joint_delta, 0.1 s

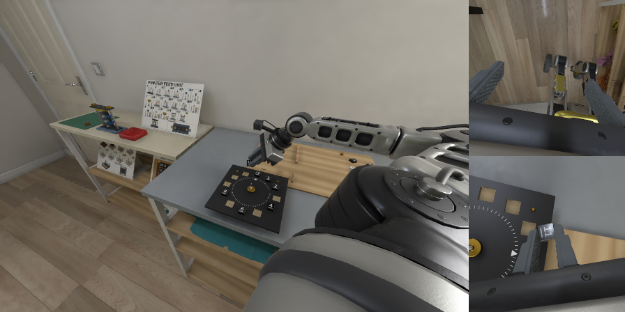R joints 97 115 -102 121 91 -50 139, 353 -457 90, 59 15 -79, 60 -73 31, 21. L joints 136 59 -101 103 121 -112 49, 360 280 318, 0 0 -100, 0 -100 0, 110. Torso joints 376. Base. Head -49 34. Camera 98 -66 427, 54 -62 -57, -75 -66 0

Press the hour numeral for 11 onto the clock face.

R491506490519513528679479 L500501500501500501500500 B500500500
